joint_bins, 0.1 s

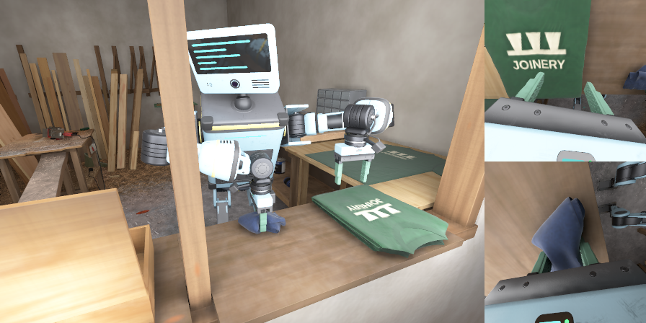R joints 127 12 -103 100 -86 78 -6, 448 5 15, -1 0 -100, -100 -4 1, 45. L joints 140 63 -95 116 103 -98 53, 446 310 148, 0 1 -100, -1 -100 -1, 78. Torso joints 351. Base. Camera 1113 -136 477, -93 12 -34, 14 99 -3

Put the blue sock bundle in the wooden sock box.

128 128 128 127 129 128 127 81 128 128 128 128 128 128 128 182 128 128 128 128
